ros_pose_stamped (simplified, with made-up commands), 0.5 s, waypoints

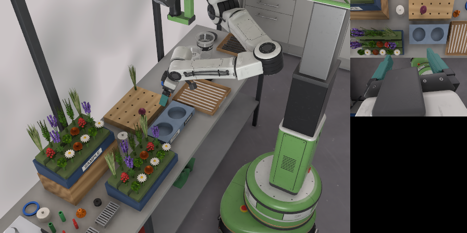R 432 307 1112, 34 3 -94, 18 -98 4, 94. Base. Camera -285 1319 2192, 40 -59 -70, -85 -52 -5
pose: {position: {x: 0.4319, y: 0.3072, z: 1.1122}, orientation: {x: 0.981, y: 0.094, z: 0.172, w: 0.002}}
gripper: {position: 0.0940}
base: {forward: 0.0000, left: 0.0000, turn_left: 0.000}

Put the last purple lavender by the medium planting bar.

finished: true
